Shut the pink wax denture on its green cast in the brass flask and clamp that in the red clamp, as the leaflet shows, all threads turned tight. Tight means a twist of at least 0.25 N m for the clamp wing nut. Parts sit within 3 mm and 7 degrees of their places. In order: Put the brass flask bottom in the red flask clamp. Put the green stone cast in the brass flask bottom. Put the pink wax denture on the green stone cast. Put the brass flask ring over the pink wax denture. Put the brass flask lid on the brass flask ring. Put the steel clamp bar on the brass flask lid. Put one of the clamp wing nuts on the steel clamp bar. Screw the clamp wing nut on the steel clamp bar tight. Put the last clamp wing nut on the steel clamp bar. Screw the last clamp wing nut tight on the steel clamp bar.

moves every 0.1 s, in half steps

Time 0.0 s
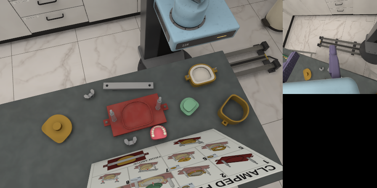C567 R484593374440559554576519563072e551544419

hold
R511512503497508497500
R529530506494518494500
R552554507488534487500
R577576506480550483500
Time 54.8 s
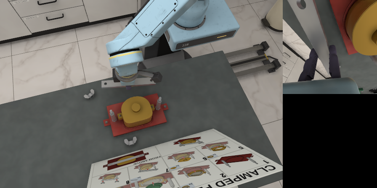C567 R491664327499600500508500400026e548567365

R516436457500478500500
R520432444500476500500
R523440426500480500500
R525456417500484500500
R521484433500490500500
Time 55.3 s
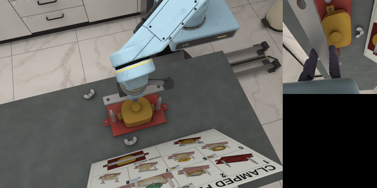C567 R497648308500600500527500404026e550567365

R512502459498494501500
R505506482
hold
hold
hold
R499498498
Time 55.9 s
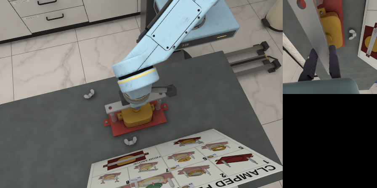C567 R499649304499600499529499404026e551569362

R501498496
R501502496500502500500
R501506497
R500508500
R500510500
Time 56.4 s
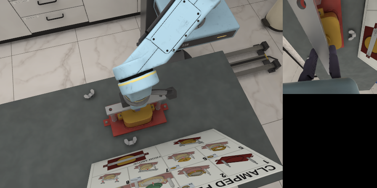C567 R499651303499600499528499404026e550570361

R500510500
R500508500
R501510502
R501510502
R500508500
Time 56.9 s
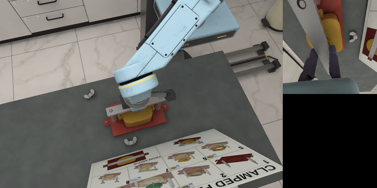C567 R499655303499600499528499404026e550571360

R500508500
R501508502
R501508502
R500508500
R500508500
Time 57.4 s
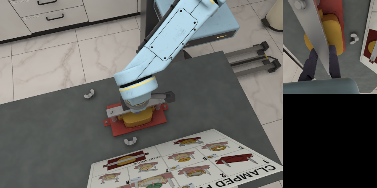C567 R499658303499600499528499404026e550572359

R500508500
R501506502
hold
hold
R500498500
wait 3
R500500500500500500510
R500500500500500500509
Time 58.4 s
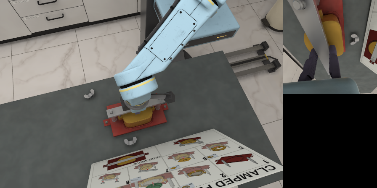C567 R499658303499600499528499404026e550573358

hold
hold
R500494500
R499476498500498500500
R492460502499488503516
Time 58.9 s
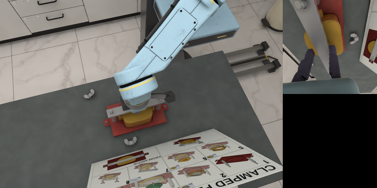C567 R499656303500600499528499404035e550572359

R471462515497462509500
R458476526494442514500
R454494529491438513500
R460506525491444511500
R464512519490454509500
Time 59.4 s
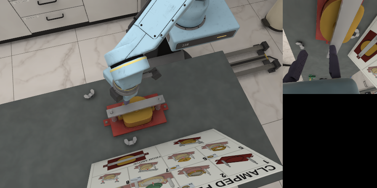C567 R489651309491599491569499427051e544565368

R470512518490458509500
R463518524488446508500
R456522528484436509500
R453524529483434507500
R458524528483436505500
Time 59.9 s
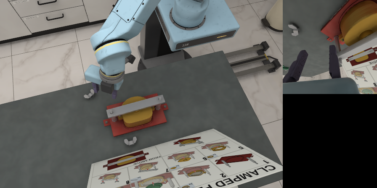C567 R479656314492597476594500466051e530562377

R460524525482440501500
R460524527483440499500
R460524527483440499500
R459526529482436495500
R456528533481432493500
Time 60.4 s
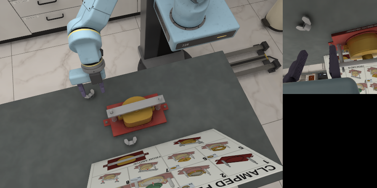C567 R467663322512591461596500529051e507566389

R458528532482432491500
R463528530484438490500
R470530526489454491500
R482530516494472494500
R494520506
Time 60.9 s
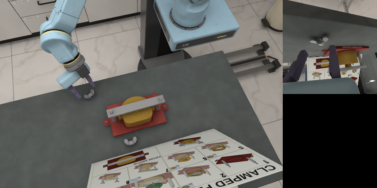C567 R458671330538585463570500571051e487579395

R498508501500496500500
R498500501500500500500
R500500500
hold
R504502499500502500500
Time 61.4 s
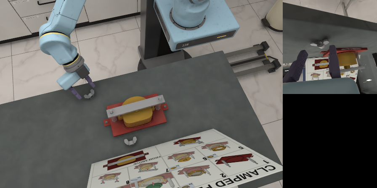C567 R458672330538585463569500572051e486580395

R505506496
R506508494500504500500
R508508493500504500500
R507506496500504500500
R505508496
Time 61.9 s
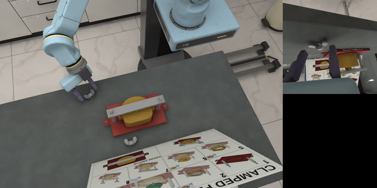C567 R460674329537585462572500570051e486580394

R503510497
R501512497
R502512499
R502510499
R502508499
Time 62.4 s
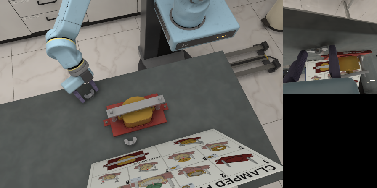C567 R460677328537585462572500570051e485582394

R500508500
R500508500
R500508500
R500500500
hold
hold
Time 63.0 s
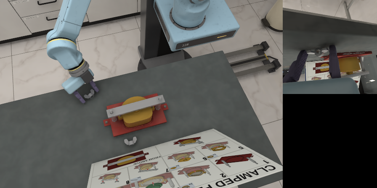C567 R461678328537585461572500570051e485582394

hold
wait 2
R497500499
R497500497500500500487
R497500497
hold
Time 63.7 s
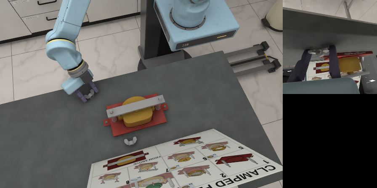C567 R460678328537585461572500570041e485582393

hold
R500500500500500500492
hold
hold
R500500500500500500504
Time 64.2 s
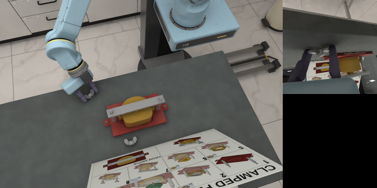C567 R460678327537585461572500570041e485582393

hold
hold
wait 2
R500478500
R501458502503498501500
R503454503509492510500
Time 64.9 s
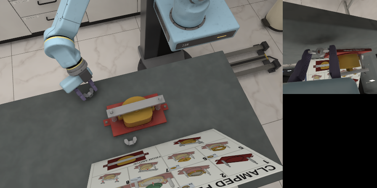C567 R460673328537585462571500570041e487580394

R508462506518484517500
R515462508523474528500
R518454511529466539500
R520450511531464545500
R519452507529464547500
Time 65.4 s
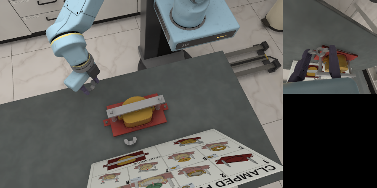C567 R464661330516598489552501585041e504569387

R516456499525462549500
R516458491522462550500
R514464479518462553500
R513470469515462554500
R514476456510462553500
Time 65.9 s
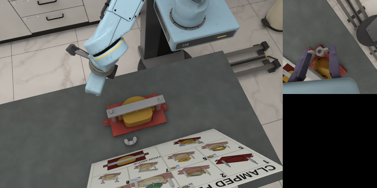C567 R468651326469595506519500598041e525561382

R514480450506462555500
R516480443501462556500
R515482441498462555500
R515484445494464550500
R515486447493468546500
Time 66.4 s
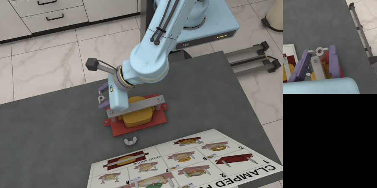C567 R472645311428568489485500599041e543561374

R513496460494476533500
R511512474494482523500
R504512486
R503508495499496504500
hold
